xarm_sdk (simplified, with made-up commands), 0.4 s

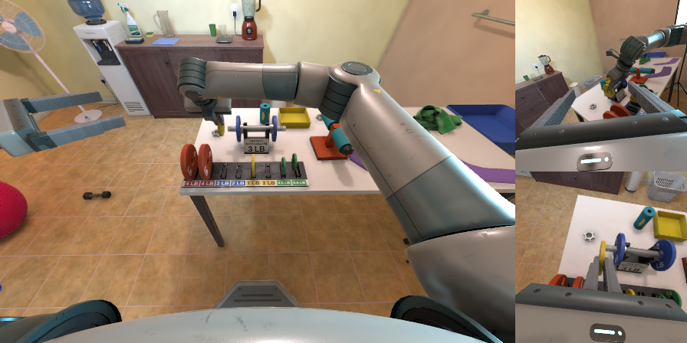R 695 141 187, 58 0 -82, 0 -100 0, 10. L 511 358 349, 72 -67 -16, -69 -72 -6, 128. Base. Camera 132 3 567, 64 -1 -77, -1 -100 0
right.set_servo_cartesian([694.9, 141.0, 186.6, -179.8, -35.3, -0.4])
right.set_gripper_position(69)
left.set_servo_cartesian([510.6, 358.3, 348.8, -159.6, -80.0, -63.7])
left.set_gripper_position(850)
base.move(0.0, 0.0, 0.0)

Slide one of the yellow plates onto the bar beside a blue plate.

right.set_servo_cartesian([752.5, 150.6, 127.1, -180.1, -36.6, -0.1])
right.set_gripper_position(3)
left.set_servo_cartesian([510.5, 357.9, 349.0, -158.8, -80.0, -64.5])
